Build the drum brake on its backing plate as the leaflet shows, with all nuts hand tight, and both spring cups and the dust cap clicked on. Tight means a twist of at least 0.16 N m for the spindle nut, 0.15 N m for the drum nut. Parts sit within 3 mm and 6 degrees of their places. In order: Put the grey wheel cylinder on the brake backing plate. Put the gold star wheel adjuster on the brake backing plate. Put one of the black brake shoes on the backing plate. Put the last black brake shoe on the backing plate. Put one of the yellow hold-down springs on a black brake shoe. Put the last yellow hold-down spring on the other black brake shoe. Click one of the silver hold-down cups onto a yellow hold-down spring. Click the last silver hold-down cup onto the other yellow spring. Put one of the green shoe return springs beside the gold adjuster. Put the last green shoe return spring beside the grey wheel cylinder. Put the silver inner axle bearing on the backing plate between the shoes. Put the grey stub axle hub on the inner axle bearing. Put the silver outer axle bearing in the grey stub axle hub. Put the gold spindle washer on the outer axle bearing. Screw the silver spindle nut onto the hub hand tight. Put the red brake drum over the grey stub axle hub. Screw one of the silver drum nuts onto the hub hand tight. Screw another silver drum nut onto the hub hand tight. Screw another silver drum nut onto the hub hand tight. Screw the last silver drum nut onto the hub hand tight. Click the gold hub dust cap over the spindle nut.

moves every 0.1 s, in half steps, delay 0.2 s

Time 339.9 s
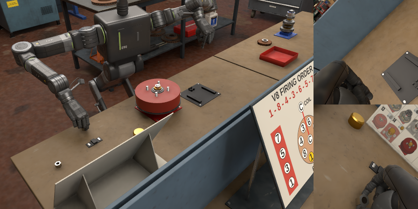C535 R416697494500600499575500433007t515531624i516563625m506544570r490540562l479540556e341636562 L563646593501600500443500582000t521456581i517453624m506456574r490460566l478461560e582618682

R502460501m500500497r500501497l500500498e500506504 L485508479498522506500
R503438503e500506504 L478512470495532507500
R515418506500496500500m500500497r500501498l500501498e501500496 L473516465493536508500
R537406510500486500500e512492481 L472514463492540510500
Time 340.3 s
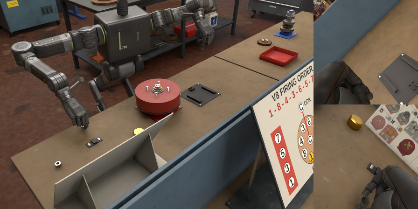C535 R416694494500600499575499433007t515531624i515563625m506544567r490540559l479540554e341636562 L561647590498600499450500587000t521456581i517453624m506456574r490460566l478461560e583618682

R564412519502476501500 L472516463490540509500
R588432527502468501500m500501498r499501499l500501499 L472518461490540509500
R601450532502462501500 L471518460490538509500e504508484
R608460532500458500500 L471516460488538508500e503504482
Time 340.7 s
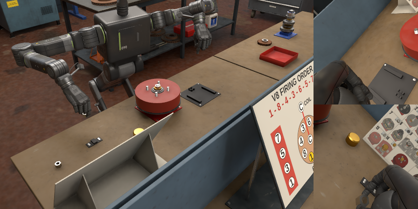C535 R422677496500600499580499440007t515532624i515563625m507544564r490541557l478541552e343635559 L555650583492600496474502597000t521456581i517453624m506456574r490460566l478461560e584621679

R608464532500458500500r500502499e559466438 L470514462486538507500e507510477
R607466534500458500500e566464438 L472516463486538507500e506518474
R607468534500460500500 L472516463486538507500e505516472
R609474535500458500500 L470518462486538507500e504516467
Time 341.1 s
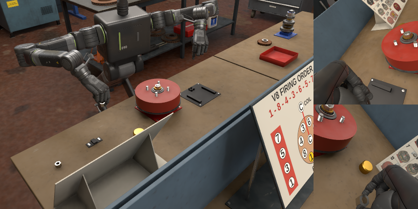C535 R443669503500600500593500464007t515532624i515563625m507545562r490542556l478542551e353630547 L548654575485599492501509600000t521456581i517453624m506456574r490460566l478461560e584622675

R607480534500458500500 L470514462484538507500e504524463
R605488533500460500500 L469516464485538505500e504530458
R605490533501460498500 L469516464483538504500e502528458
R607490534501460498500 L469516464483538504500
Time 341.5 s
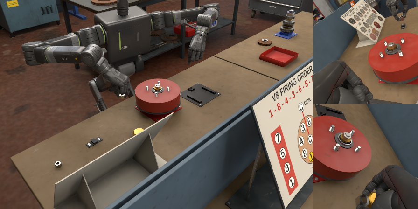C535 R465664509499600499600501492007t515532624i515563625m507545562r490543556l478542551e369623535 L542657566478597488526518595000t521456581i517453624m506456574r490460566l478461560e585626668

R604492535501458498500 L469514464483538504500
R603496534500460500500 L467516463483536504500
R588502529500466500500 L468516461481536503500
R565510522498476499500 L467516463480536503500
